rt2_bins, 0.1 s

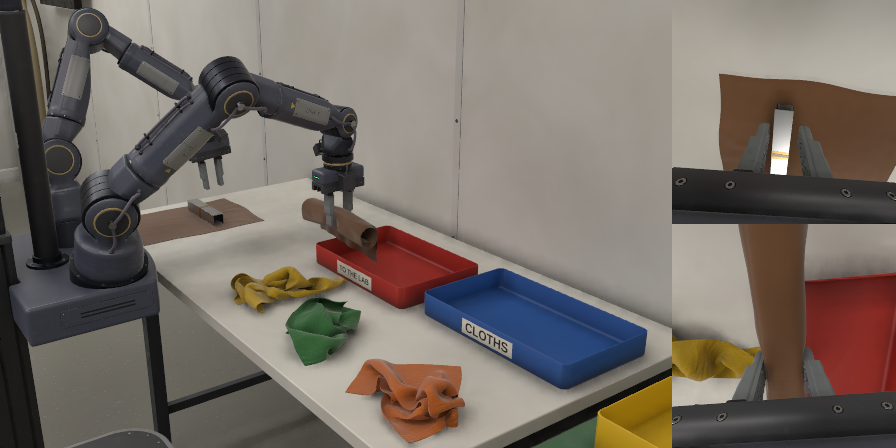R 552 -277 926, 0 0 -100, 100 1 0, 34. L 454 177 922, 10 0 -100, -100 0 -10, 30. Base. Camera -380 -1702 1504, 51 79 -33, 84 -55 -2

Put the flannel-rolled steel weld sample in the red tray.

0 132 116 128 128 128 128 198 128 128 128 128 128 128 184 128 128 128
